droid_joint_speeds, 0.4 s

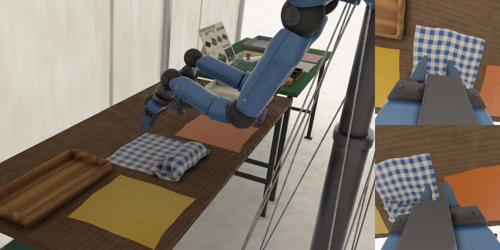R joints -4 16 91 -2 -90 8, 594 -192 958, 29 -2 -96, -8 -100 0, 33. L joints -21 18 83 -7 -79 17, 607 43 944, 41 -3 -91, -7 -100 0, 49. Torso joints 790. Base. Camera -81 1452 1632, 32 -86 -40, -92 -38 7

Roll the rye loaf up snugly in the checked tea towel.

[-0.10, 0.57, -0.88, -0.02, 0.25, 0.12, 0.65, 0.30, 0.63, -0.86, 0.16, 0.02, -0.32, 0.66, 0.000, 0.000, 0.000, 0.000]
